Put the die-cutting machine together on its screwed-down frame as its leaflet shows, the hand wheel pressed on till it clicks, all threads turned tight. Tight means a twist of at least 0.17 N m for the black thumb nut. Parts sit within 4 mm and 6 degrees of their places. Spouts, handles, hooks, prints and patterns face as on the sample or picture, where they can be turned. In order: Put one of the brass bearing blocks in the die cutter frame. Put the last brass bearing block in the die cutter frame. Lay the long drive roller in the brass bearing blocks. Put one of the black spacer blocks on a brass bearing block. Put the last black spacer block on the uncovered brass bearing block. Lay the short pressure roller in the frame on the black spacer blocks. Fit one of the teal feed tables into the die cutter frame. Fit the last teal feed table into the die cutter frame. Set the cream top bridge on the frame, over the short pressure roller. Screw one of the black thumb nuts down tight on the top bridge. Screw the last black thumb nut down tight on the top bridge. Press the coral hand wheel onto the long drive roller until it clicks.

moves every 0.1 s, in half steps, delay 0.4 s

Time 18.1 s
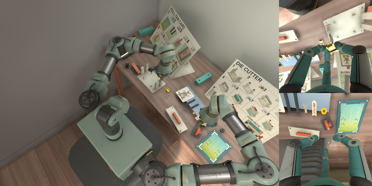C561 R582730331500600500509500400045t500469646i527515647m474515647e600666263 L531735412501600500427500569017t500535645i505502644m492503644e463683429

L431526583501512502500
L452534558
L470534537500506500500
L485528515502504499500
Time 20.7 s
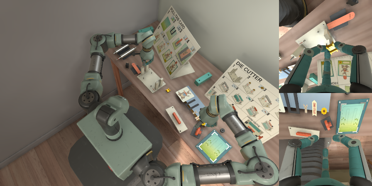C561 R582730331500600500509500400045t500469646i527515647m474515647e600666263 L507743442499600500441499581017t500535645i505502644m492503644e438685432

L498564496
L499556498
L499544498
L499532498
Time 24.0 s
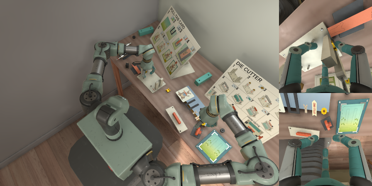C561 R582730331500600500509500400045t500469646i527515647m474515647e600666263 L507768442498600500441499581054t500536647i526481646m471481646e439698432

L495410496i510500500m500501500
L499402498i492505500m504500500
L499406498i487507499
L499416498498500501500i488506499m504500500
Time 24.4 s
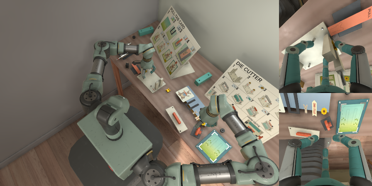C561 R582730331500600500509500400045t500469646i527515647m474515647e600666263 L507764442498600500441498581067t500537647i540475648m465481647e439697432

L499434498
L499452498
L499468498
L499480498500504500500
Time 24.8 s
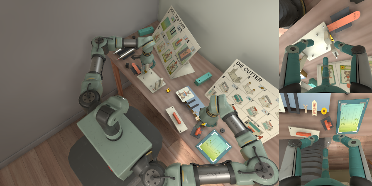C561 R582730331500600500509500400045t500469646i527515647m474515647e600666263 L507749441498600500441498581060t500536646i536480647m467482647e438689432

L499488498500526500500i499500500
L499494498500554500500
L499496498497590499500
L499496498497616499500
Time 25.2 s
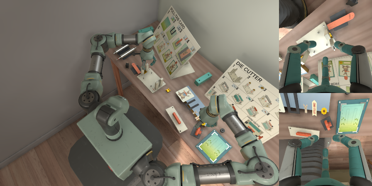C561 R582730331500600500509500400045t500469646i527515647m474515647e600666263 L507742442498600500441499581057t500536646i532482647m469482647e438684432

L499498498497632499500
L499496498497638499500
L498498496497640499500
L498496496497642499500
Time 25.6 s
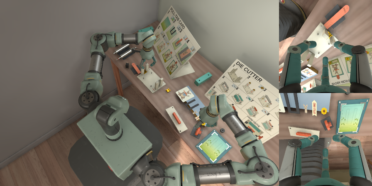C561 R582730331500600500509500400045t500469646i527515647m474515647e600666263 L507741442498600500480500598056t500536646i531482647m469482647e438682432

L498498496497642499500
L499496498497642499500
L499498498497638499500
L499496498497630499500
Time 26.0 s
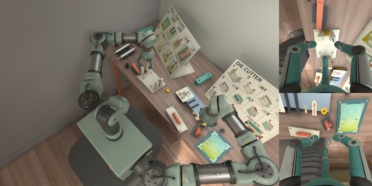C561 R582730331500600500509500400045t500469646i527515647m474515647e600666263 L507741442498600500546501589056t500536646i531482647m469482647e438679432

L499496498498610501500
L500496496498588501500
L511490487500560500500
L526484472500540500500
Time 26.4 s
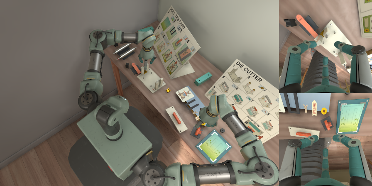C561 R582730331500600500509500400045t500469646i527515647m474515647e600666263 L507741442498600500598502520056t500536646i531482647m469482647e438676432

L543470449499534498500
L556462428499536498500
L573464412499540498500
L583476407500542500500
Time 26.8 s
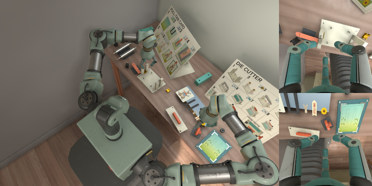C561 R582730331500600500509500400045t500469646i527515647m474515647e600666263 L508740441498600500598502480056t500536646i531482647m469482647e439674431

L593490408500544500500
L600502411499546498500
L602516419499546498500
L598530426499546498500
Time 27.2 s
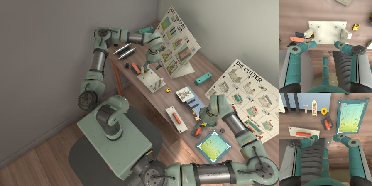C561 R582730331500600500509500400045t500469646i527515647m474515647e600666263 L519735428498600500591502458056t500536646i531482647m469482647e450670430

L586546444499542498500
L566560462499538498500
L537572484498534496500
L512574500499530498500
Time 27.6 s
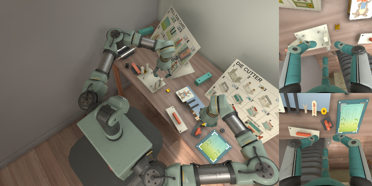C561 R582730331500600500509500400045t500469646i527515647m474515647e600666263 L536737414499600500576501435056t500536646i531482647m469482647e468670425

L496564505499524498500
L492548502501518497500
L495530498501512497500
L496518497
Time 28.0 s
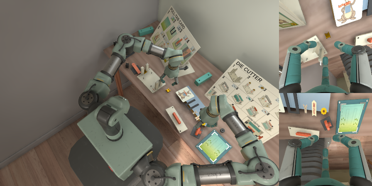C561 R582730331500600500509500400045t500469646i527515647m474515647e600666263 L545747410499600500563500422056t500536646i531482647m469482647e476675423

hold
hold
hold
hold
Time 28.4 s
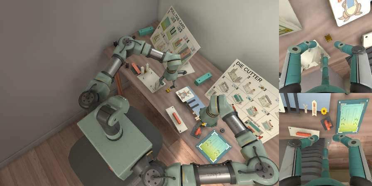C561 R582730331500600500509500400045t500469646i527515647m474515647e600666263 L544755410500600500555500416056t500536646i531482647m469482647e477681423

hold
hold
L496498500
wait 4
Lt500504501i492505502m508505502
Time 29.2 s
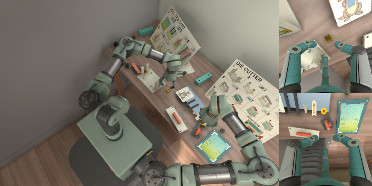C561 R582730331500600500509500400045t500469646i527515647m474515647e600666263 L544756410500600500554500416056t500536646i531482647m469482647e477681423

Lm507505502
Li492504502m507505502
Lt500501500i490506500m510506500
Li489506499m511506499
Li488507498m512507498
Lm509505498
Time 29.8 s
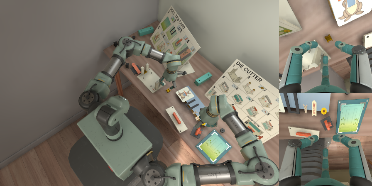C561 R582730331500600500509500400045t500469646i527515647m474515647e600666263 L544756410500600500554500416051t500538647i527485648m473484648e476681424

hold
hold
hold
L497512499
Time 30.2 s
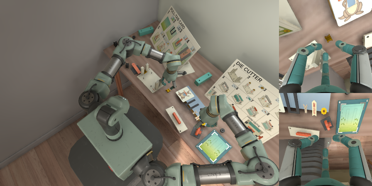C561 R582730331500600500509500400045t500469646i527515647m474515647e600666263 L544756410500600500554500416034t500539647i515491648m484491648e476681424

L499530498
L499552498
L499566498500502500500
L500564500
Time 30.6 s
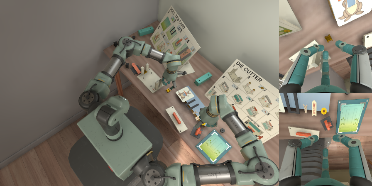C561 R582730331500600500509500400045t500469646i527515647m474515647e600666263 L544756410500600500554500416027t500539647i511494647m490494647e476681424

L497556499
L497542499
L497530499
L497520499
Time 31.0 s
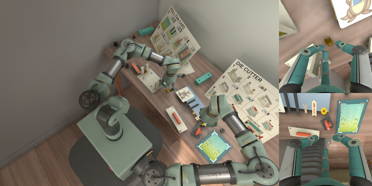C561 R582730331500600500509500400045t500469646i527515647m474515647e600666263 L544764410500600500554500416027t500539647i511494647m490494647e477686423

L497512499
hold
hold
Li499501500
